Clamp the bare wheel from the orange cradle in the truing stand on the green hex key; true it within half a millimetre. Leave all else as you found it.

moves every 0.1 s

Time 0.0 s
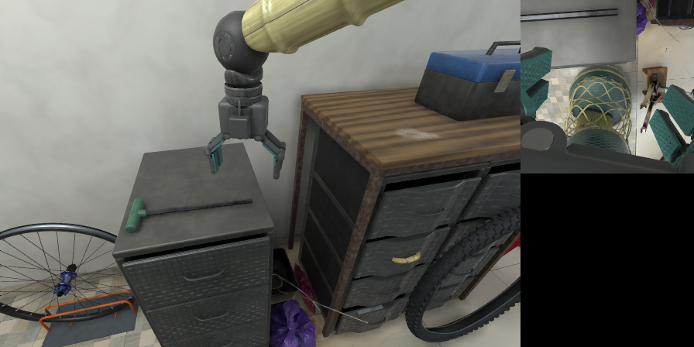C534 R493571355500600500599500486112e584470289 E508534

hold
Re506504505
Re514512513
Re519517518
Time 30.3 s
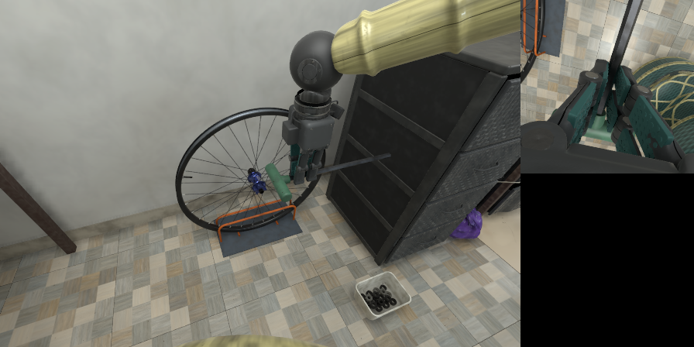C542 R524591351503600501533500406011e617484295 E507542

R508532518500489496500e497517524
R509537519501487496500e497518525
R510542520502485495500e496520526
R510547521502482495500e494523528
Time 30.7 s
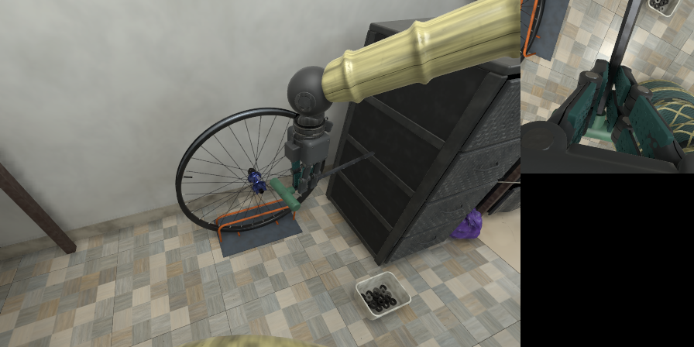C542 R528608359509600502551497414011e616493307 E507542

R509552521502479495500e492525530
R508558520503476494500e488526532
R505563517505472494500e484527532
R502565512505471494500e482527531
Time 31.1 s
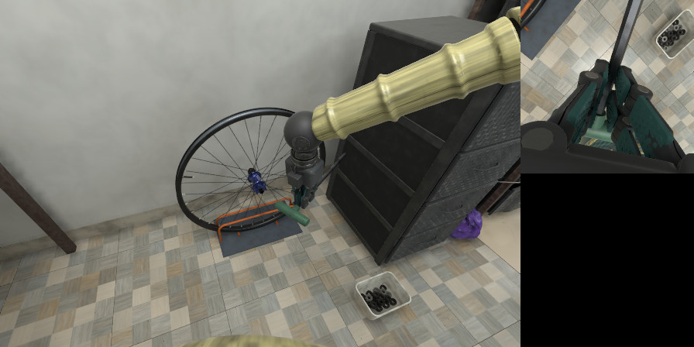C542 R531632367514599509578495438011e612505320 E507542

R499561507505472495500e482524528
R497555503506473496500e481523525
R495549499506475496500e482523523
R493544495505477497500e484522520
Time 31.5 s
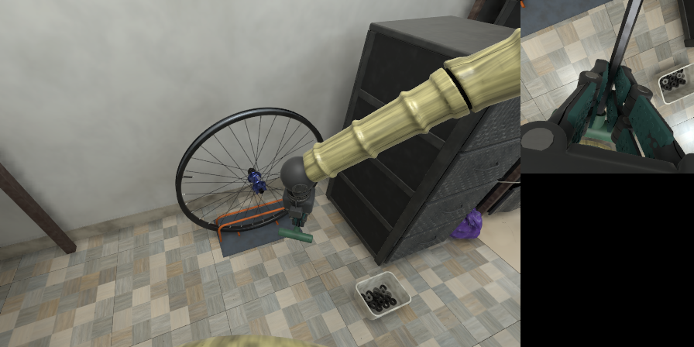C542 R530657369514597522596492473011e604516332 E507542

R492540493504479498500e486521518
R492536492504481499500e489522516
R492532491504483499500e492522514
R492529490504484499500e495521512
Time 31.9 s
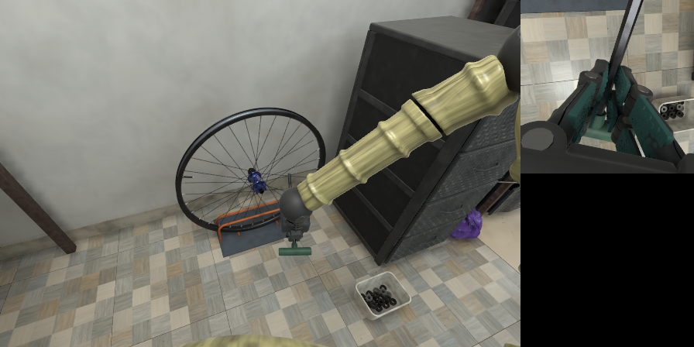C542 R527673366508595530600491501011e599526339 E507542

R492525489503485500500e495521510
R493522489503487500500e497520509
R493519490503489500500e499518508
R494517492502491500500e498517507
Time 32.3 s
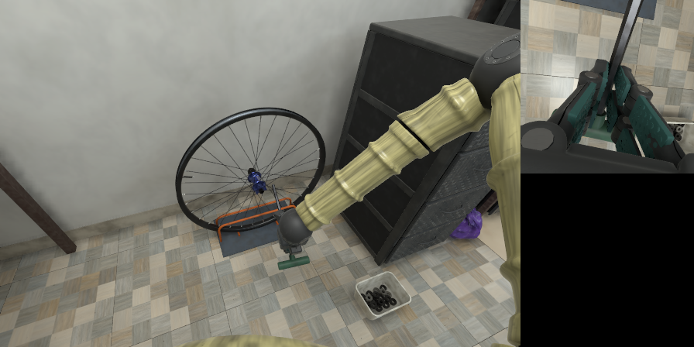C542 R524684361502594535597490521011e597534343 E507542

R495513493502492500500e500514505
R496509494502494500500e502511503
R498506495501496500500e502508502
R499503497501498501500e501503501
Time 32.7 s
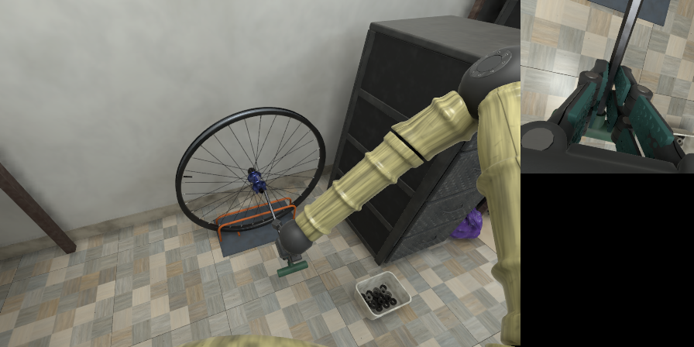C542 R522688359499593536595489530011e597539345 E507542

R499500499501499501500e501501500
hold
hold
hold
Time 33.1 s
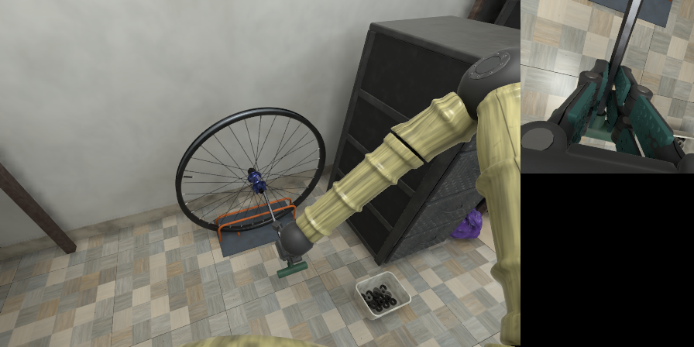C542 R522689359498593537595490530011e597539345 E507542

R499503505500499501500
R497507510
R497508511
R497505510
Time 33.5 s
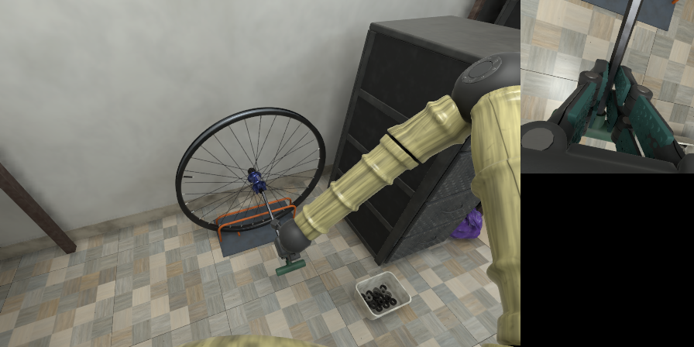C542 R521692362497593536595491531011e596541346 E507542

R497503507
R498503505
R499502504
R499501504
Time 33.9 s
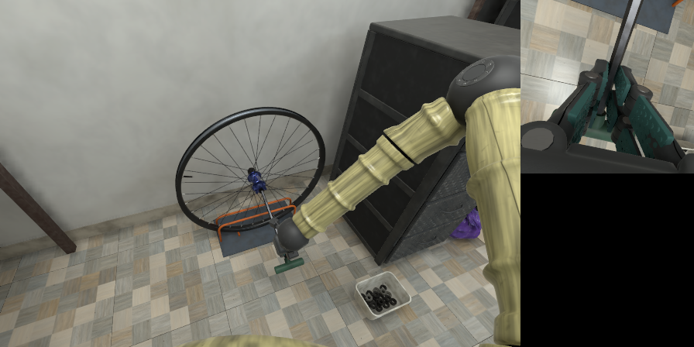C542 R520693365497593537595491531011e595543347 E507542

R499501503
R499502502
R500503501
R500502500
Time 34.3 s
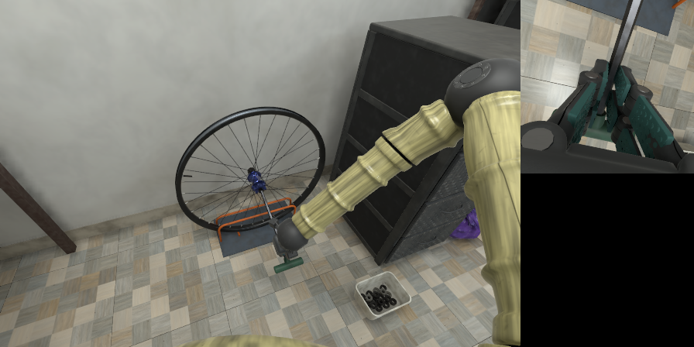C542 R520694365496593537594491531011e594544347 E507542

R500500499499500500500
R500497499497500499500
R501490498494500498500
R501484497491500497500
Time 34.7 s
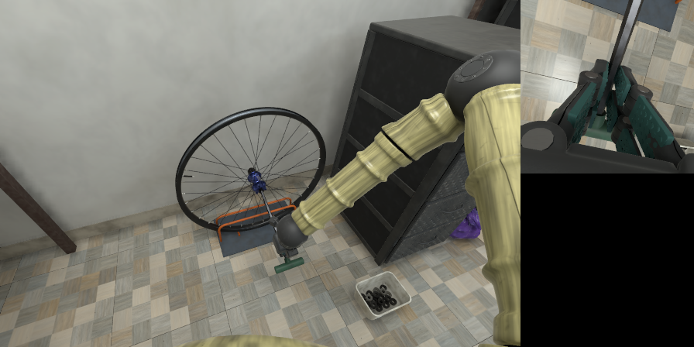C542 R520692364498595532594491532011e593541347 E507542

R500479497490500496500
R500476498490500496500
R500474499489500496500
R499473501490500496500
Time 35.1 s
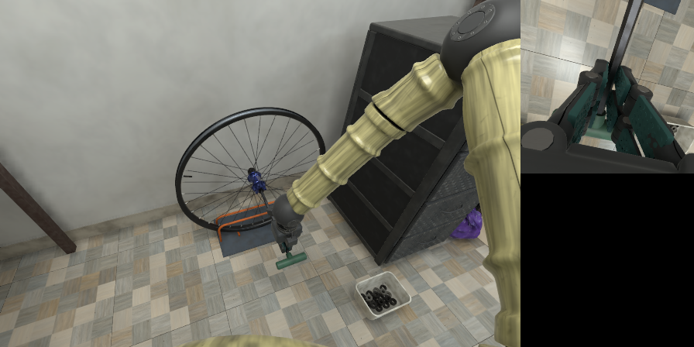C542 R521682364504599516594491533011e581524344 E507542

R499477502492500497500
R499482502494500498500
R499489502497500499500e500494497
Re498495498
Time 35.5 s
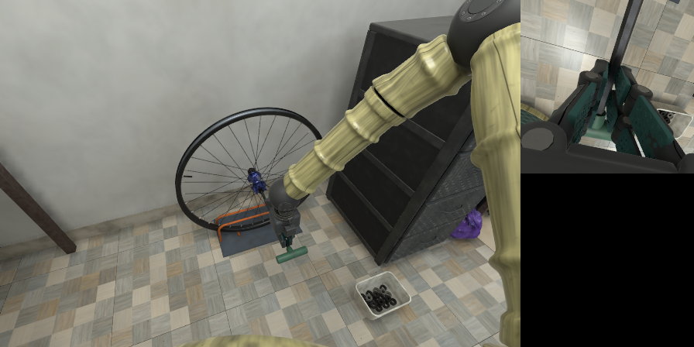C542 R520676365507599507594491534011e579518341 E507542

hold
hold
R499494503499500500500
R498490506498500499500
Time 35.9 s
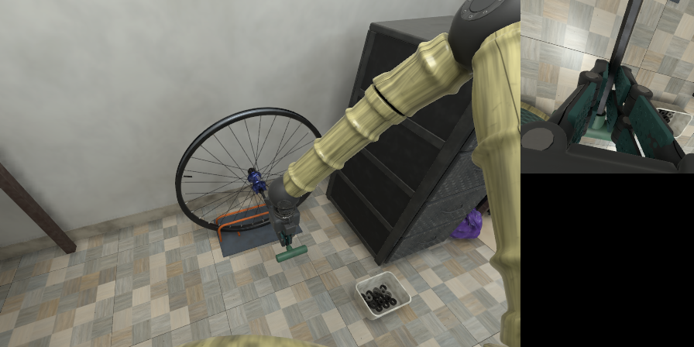C542 R520675365508600506594491534011e579517341 E507542

R497492508498500499500
R497495509
R497497510
R496498509
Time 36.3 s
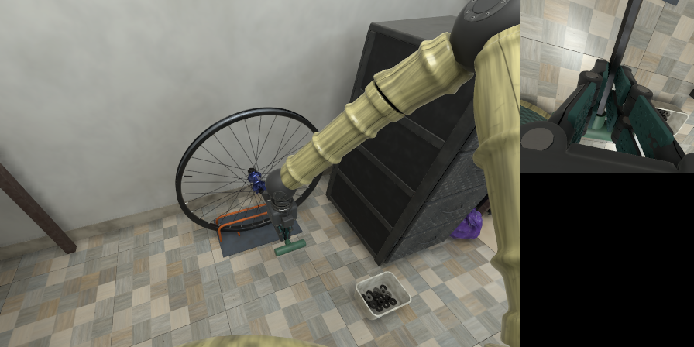C542 R519673369508600504594491534011e580518341 E507542

R497499507
hold
hold
hold
R498496506499500500500
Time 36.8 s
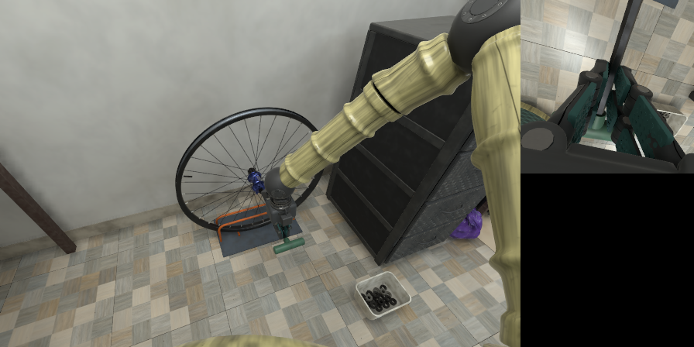C542 R518673370508600504594491534011e579518341 E507542

R495494512498500499500
R494490517496500499500
R494486518495500498500
R493483520494500498500
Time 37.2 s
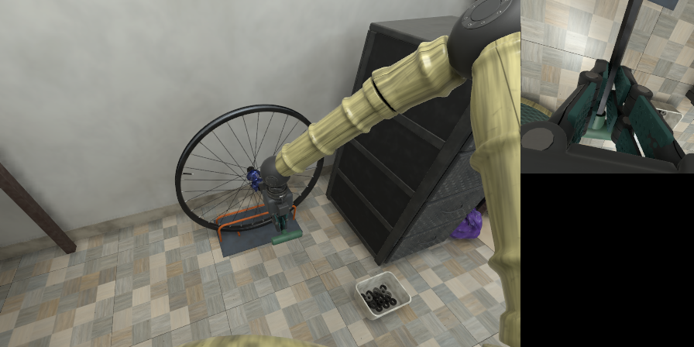C542 R516669377510599498593491535011e581521342 E507542

R492482520494500498500e502511505
R493482519493500497500
R494484517493500498500
R494485516494500498500
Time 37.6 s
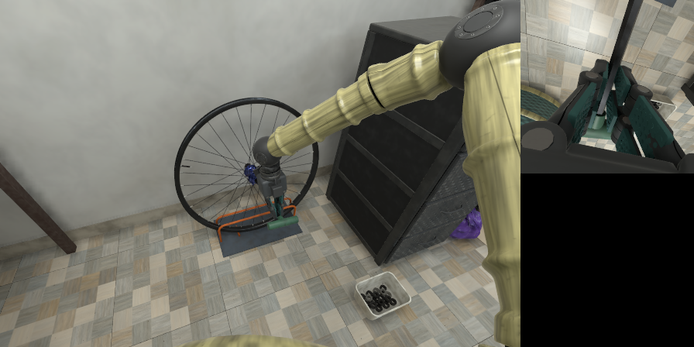C542 R513663385514598487593491536011e581526344 E507542

R494486515494500498500
R495489514495500498500
R495491514495500498500
R495494512497500498500
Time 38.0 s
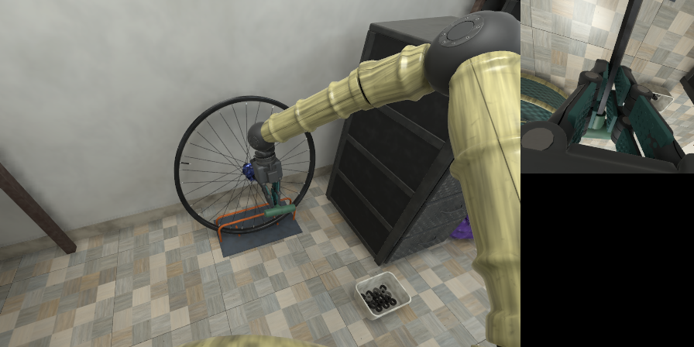C542 R511657391517596477593492536011e577529347 E507542

R496496511498499499500
R497499510499499500500
R497499509499500500500e497509504
hold
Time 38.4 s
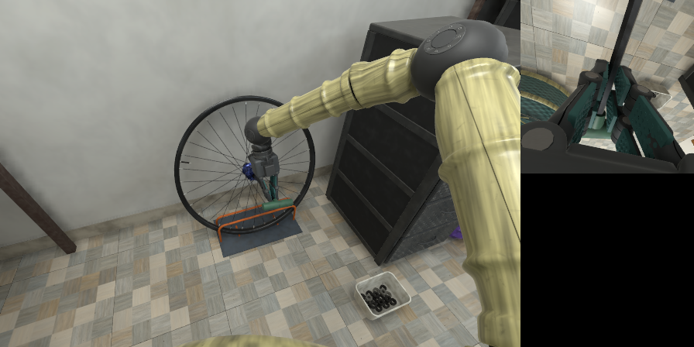C542 R509657396519595474593492537011e574532348 E507542

hold
hold
hold
R496501510500500500500
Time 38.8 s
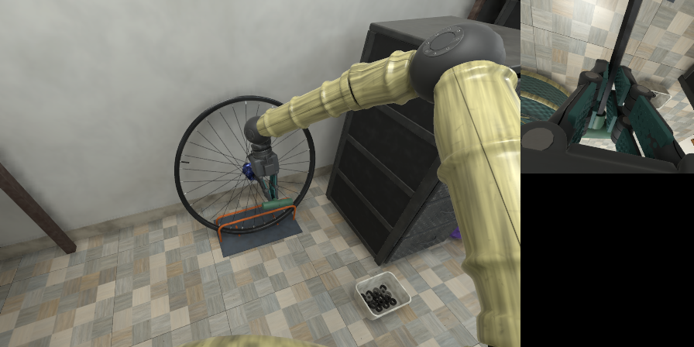C542 R509657396519595474593492537011e574532348 E507542

R493504520
R490508526
R490509526500500500500
R491509525e485522508
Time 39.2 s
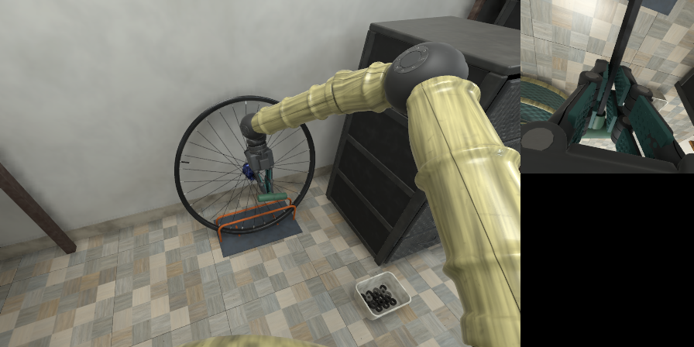C542 R505660407519594472593492537011e568539351 E507542

R493508521
R495505514
R497502508
hold
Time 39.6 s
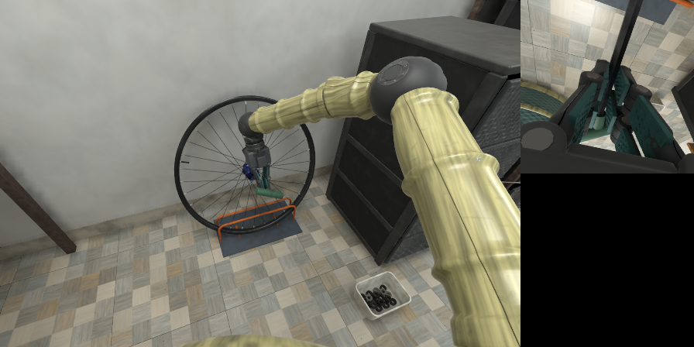C542 R503662412519594473593492537010e564545353 E507542

hold
hold
hold
R499499503500500500500
R499498505499500499500
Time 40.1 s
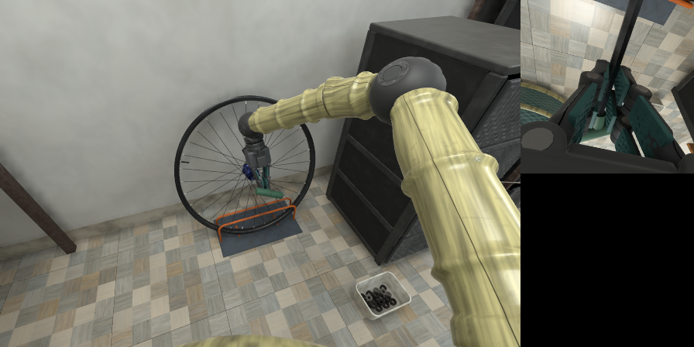C542 R503662413519594472593492537010e563546354 E507542

R499500504500500500500
R499501502502500501500
R500502501503500501500
R500502501503500501500
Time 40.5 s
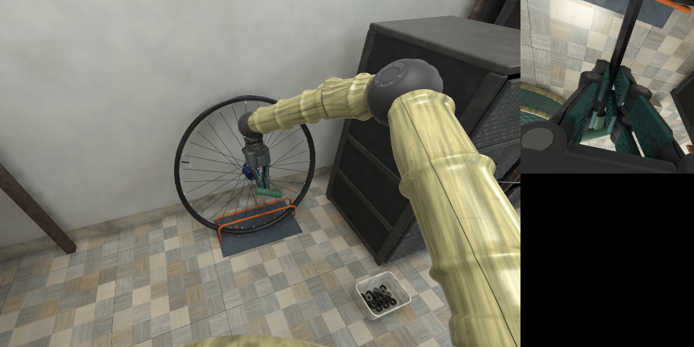C542 R503663414519595474593492537010e563546354 E507542

R499500502501500500500
R499497503499500499500
R499497502498500499500
R499497502498500499500
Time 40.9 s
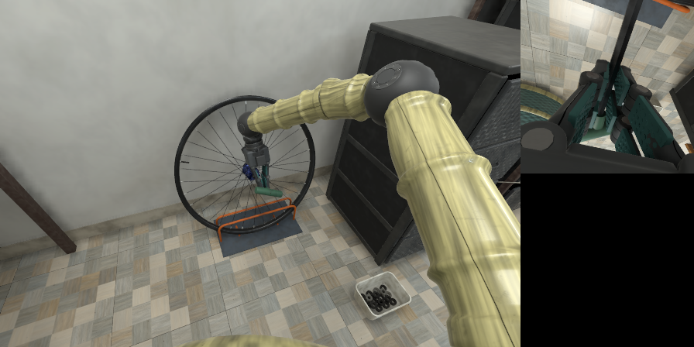C542 R503663415520594473593492537010e561547354 E507542

R499499502500500500500
hold
R500500501501500501500
hold
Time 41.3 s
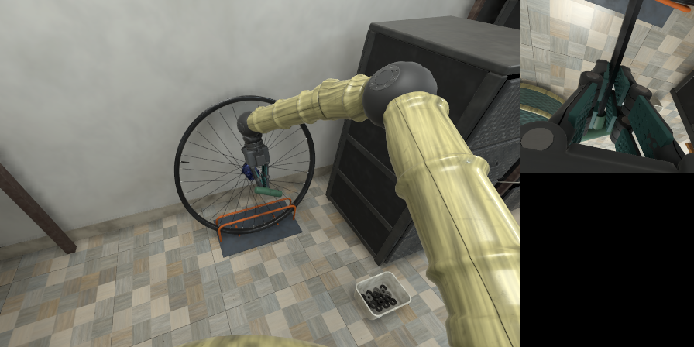C542 R503663415519594472593492537010e561547354 E507542

hold
R499499502501500500500
hold
R500498501500500500500
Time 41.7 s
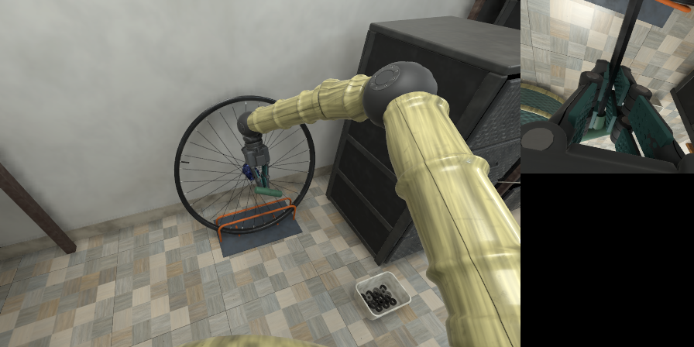C542 R502663415520594472593492537010e561548354 E507542

hold
R500499501501500500500
R500500500503500501500
R500502500504500501500
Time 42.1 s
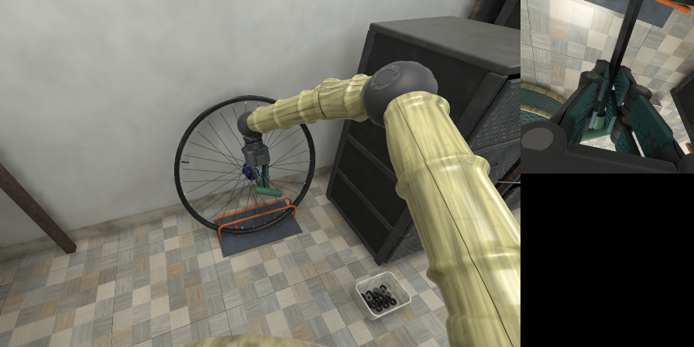C542 R503663415519594473593492537010e561547354 E507542

R500502501504500502500
R500500501501500501500
R500497501499500499500
R499496501498500498500
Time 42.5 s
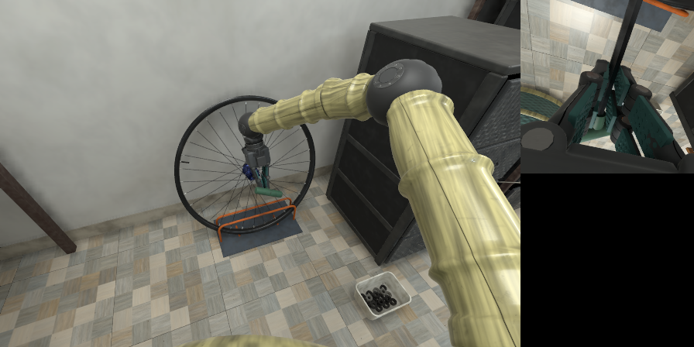C542 R503663415519595474593492537010e562547354 E507542

R499496501497500499500
R500496502496500499500
R500496502496500498500
R500497501499500499500e500504501
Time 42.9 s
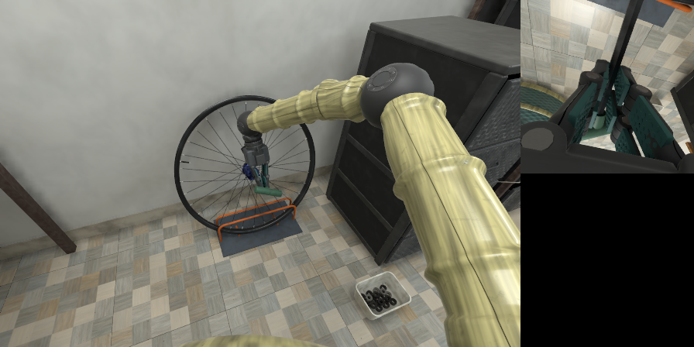C542 R502663415520593470593492537010e560548354 E507542

R500499500502500501500
R500499501503500501500
hold
R500499501
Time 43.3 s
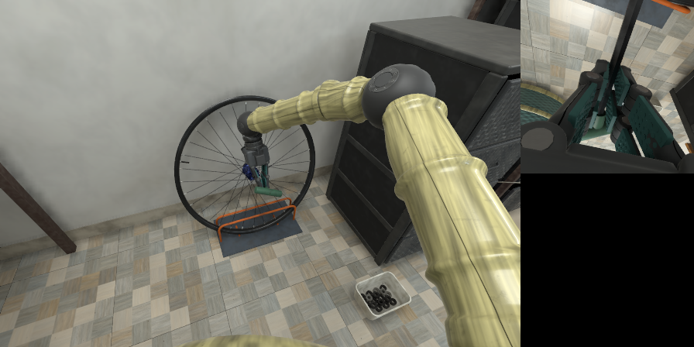C542 R502663416520594472592492537010e561549354 E507542

R500499501
hold
hold
R498500505
R496503511
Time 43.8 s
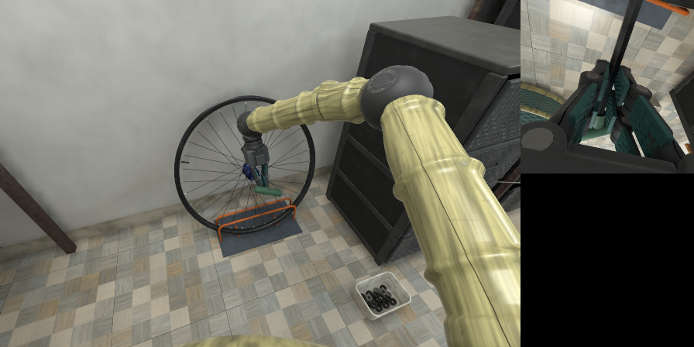C542 R502664417520594472593492537010e560549354 E507542

R494506519
R492507523
R492508524
R493507521
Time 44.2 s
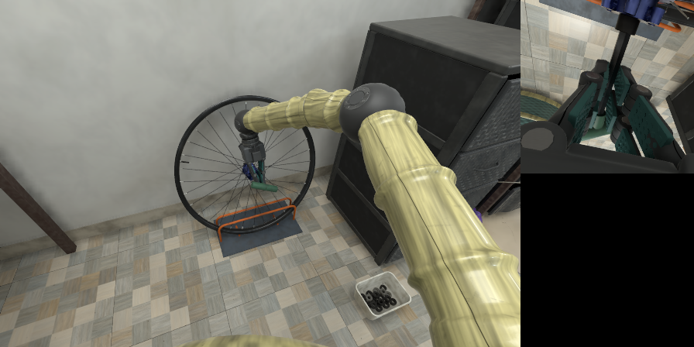C542 R499667426519594472593492537010e553558356 E507542

R494505516
R496503511
R498501506
hold
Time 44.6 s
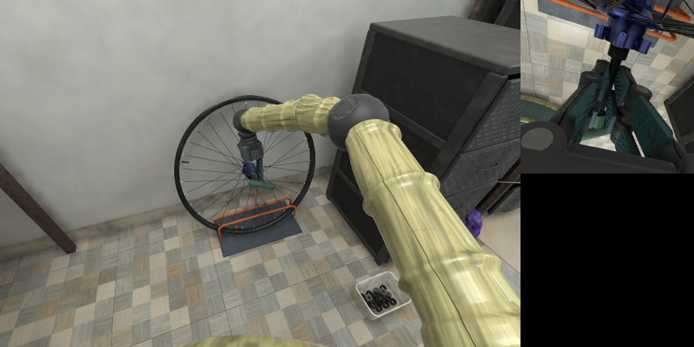C542 R497669430519594472593492537010e548563356 E507542

hold
hold
R502499496504500501500
R504500491507500502500e523480498
R505500487508500503500
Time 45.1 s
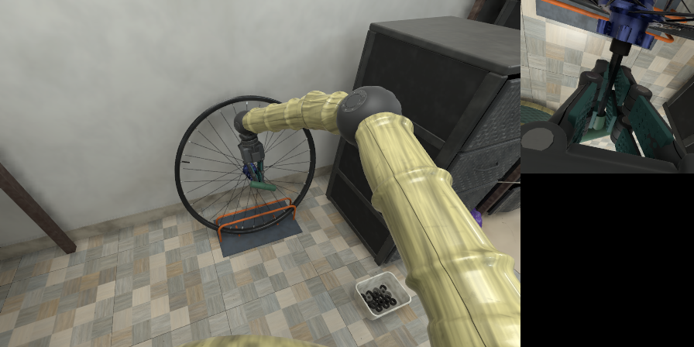C542 R498669428518596478592491537010e552559356 E507542

R505502485508500504500
R505503483509500504500
R506505482509500503500
R506506481509501503500
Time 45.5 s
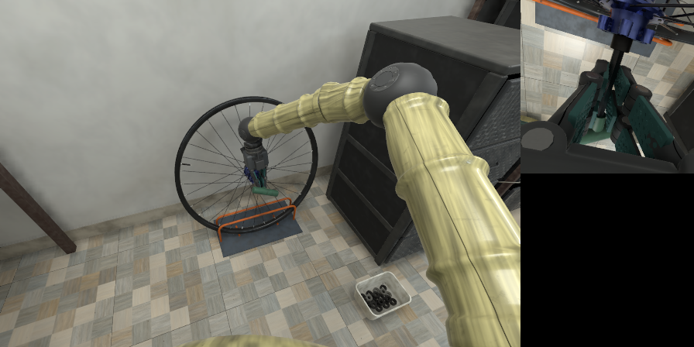C542 R500669422514599491593490536010e561548354 E507542

R507508480509501503500
R508509479508501503500e518482494
R508510478507501503500
R507510480505501503500
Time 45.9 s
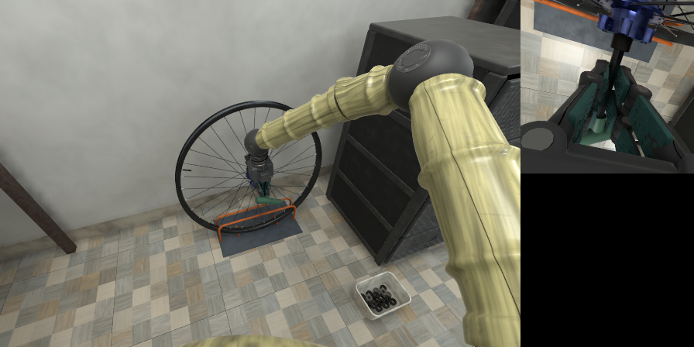C542 R503672413508600504593491534010e569538351 E507542

R505509484503500501500
R504508488501500500500
R503506491500501500500
R502505495
